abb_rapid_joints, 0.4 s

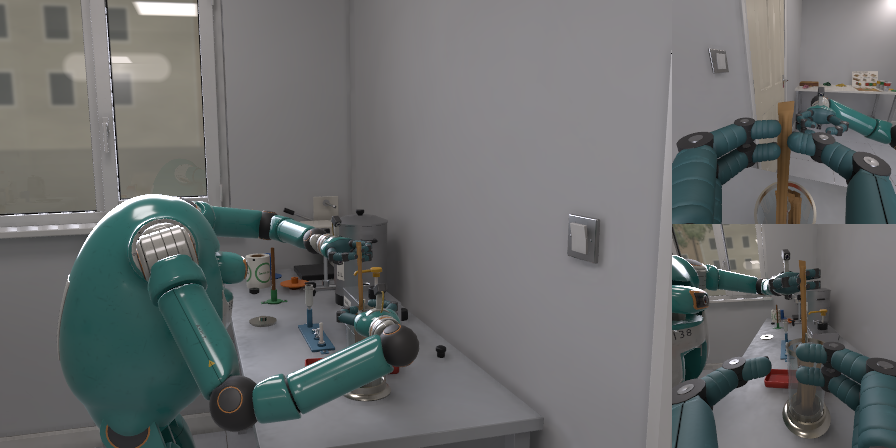R joints 25 40 15 90 129 -94 22, 417 -254 253, 1 100 1, 100 -1 0, 21, tips 0 -20 129, 12 18 131, -12 18 130. L joints 76 53 -66 115 112 1 53, 460 -92 333, 25 -97 -1, -97 -25 -6, 5, tips 0 12 130, 12 -11 131, -12 -10 130. Torso joints 473. Base. Camera 79 -1420 614, 23 96 -15, 97 -24 -2
T_ROB_R: MoveAbsJ [25.3,40.3,14.9,89.5,128.7,-94.3,22.1], vmax, fine, tool0;
T_ROB_R: g_MoveTo 21.0;
T_ROB_R: Set_thumb [0.0,-19.8,129.3];
T_ROB_R: Set_index [11.5,18.5,130.6];
T_ROB_R: Set_middle [-11.5,18.1,130.3];
T_ROB_L: MoveAbsJ [75.7,53.5,-66.3,114.7,112.3,0.7,53.5], vmax, fine, tool0;
T_ROB_L: g_MoveTo 5.1;
T_ROB_L: Set_thumb [0.0,11.7,129.8];
T_ROB_L: Set_index [11.5,-10.6,130.7];
T_ROB_L: Set_middle [-11.5,-10.3,130.4];
Set_torso [472.6];
Set_base [0.0,0.0,0.0];

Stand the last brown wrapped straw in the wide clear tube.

T_ROB_R: MoveAbsJ [25.3,40.3,14.9,89.6,128.7,-94.2,22.2], vmax, fine, tool0;
T_ROB_R: g_MoveTo 20.9;
T_ROB_R: Set_thumb [0.0,-19.8,129.4];
T_ROB_R: Set_index [11.5,18.9,130.5];
T_ROB_R: Set_middle [-11.5,18.2,130.3];
T_ROB_L: MoveAbsJ [59.0,45.1,-55.7,110.4,111.3,-7.7,39.6], vmax, fine, tool0;
T_ROB_L: g_MoveTo 0.0;
T_ROB_L: Set_thumb [0.0,6.9,127.0];
T_ROB_L: Set_index [11.5,-6.8,129.3];
T_ROB_L: Set_middle [-11.5,-6.3,128.3];
Set_base [0.2,0.0,0.0];
